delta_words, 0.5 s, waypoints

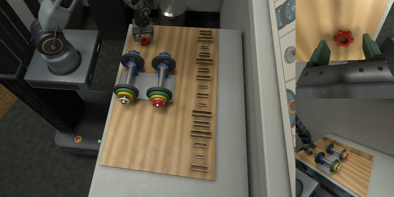R -92 924 832, -5 100 -1, -100 -5 -5, 74. Base. Camera 1006, -7 89 46, 100 7 0

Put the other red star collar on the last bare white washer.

R right 2 down 30 away 22 tipaway 1 ccw 9 tipright 2 B500500500
